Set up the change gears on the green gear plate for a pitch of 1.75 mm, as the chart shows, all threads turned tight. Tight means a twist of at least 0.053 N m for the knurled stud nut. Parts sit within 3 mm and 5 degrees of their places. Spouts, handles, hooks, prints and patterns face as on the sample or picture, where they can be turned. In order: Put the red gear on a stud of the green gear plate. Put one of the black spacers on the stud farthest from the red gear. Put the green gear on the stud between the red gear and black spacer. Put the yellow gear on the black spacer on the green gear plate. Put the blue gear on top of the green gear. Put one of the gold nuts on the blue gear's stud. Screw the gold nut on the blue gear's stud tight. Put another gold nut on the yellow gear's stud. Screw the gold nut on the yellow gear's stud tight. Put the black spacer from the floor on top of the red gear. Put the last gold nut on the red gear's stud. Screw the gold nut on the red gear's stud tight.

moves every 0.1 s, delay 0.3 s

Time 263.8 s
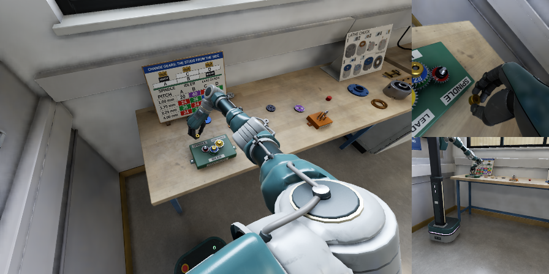C554 R489667375494600495429492430010t515531624i525559625m506554624r490542556l478541551e534600325 E470554

R512489474499463500500e513489506
R509498481499477500500e511491505
R505505487e508494503
R502506493
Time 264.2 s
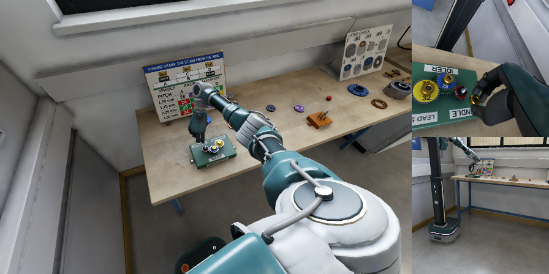C554 R495659363499600492488492401010t515531624i524560625m506554624r490543556l478542551e538598326 E470554

R501502496
hold
hold
R499502499500500498500
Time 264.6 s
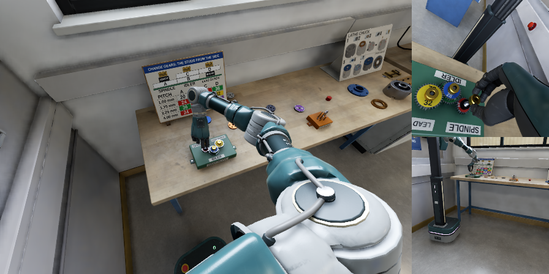C554 R498660358500600492508492401010t515531624i524560625m506554624r490543556l478542551e542595328 E470554

R499505499501500496500e492497503
R499507499e493496504
R500507500m500493497e494497503
R500507499e494499501
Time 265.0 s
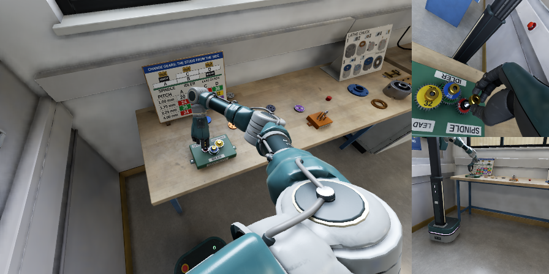C554 R498660358501600491508491401010t515531624i524560625m506554624r490543556l478542551e542595327 E470554

R500507498500502500500
R501504498500513500500
R501502498500528500500
R502501498501542500500
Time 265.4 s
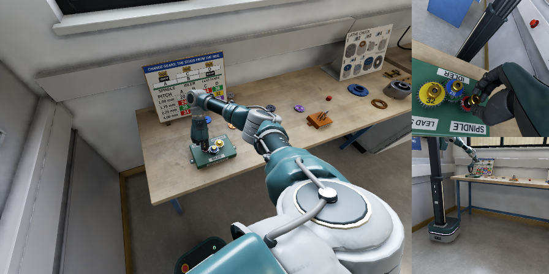C554 R498664358504600492507492401010t515531624i524560625m506554625r490543556l478542551e540594328 E470554

R502501498500552500500
R503501497500556500500
R503502497500557500500
R504502496500558500500t506520493m500491496
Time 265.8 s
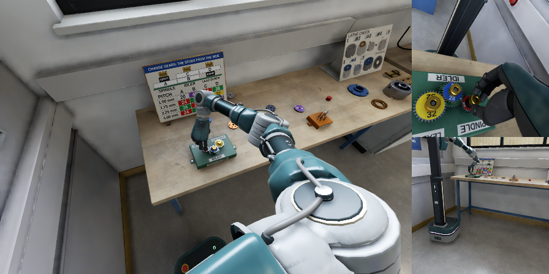C554 R499665358501600491471492405010t514531624i524559625m506554625r490543556l478542551e548597326 E470554

R504502495500557500500
R504502494499551500500
R504502493499544500500
R503503492499541500500t508519494i497488495
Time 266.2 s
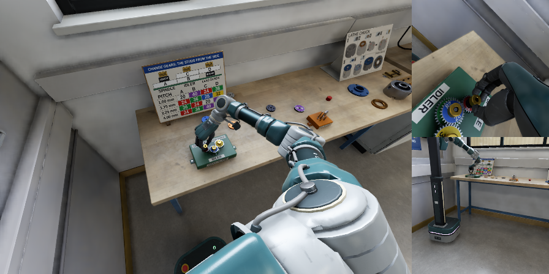C554 R499665358495600494410492457010t512531624i524559625m506555625r490543556l478542551e571600314 E470554

R502503491500539500500e518502479
R501503491499537500500e508520471
R500503490499537500500e498532465
R499503490499539499500e488541461
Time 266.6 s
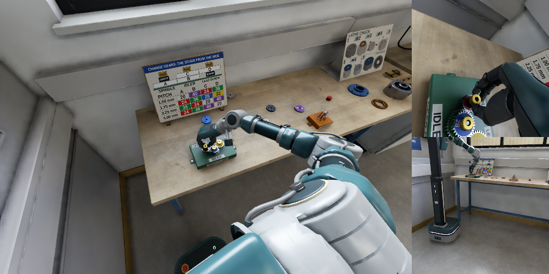C554 R499664359491600499403492523010t513532623i524560625m507556626r490543556l478542551e586596304 E470554

R498502490499541499500t505517494i498484494e476547458
R497502490499545500500
R496502491499551501500t501519493i498487496m499488494
R496502491498556501500
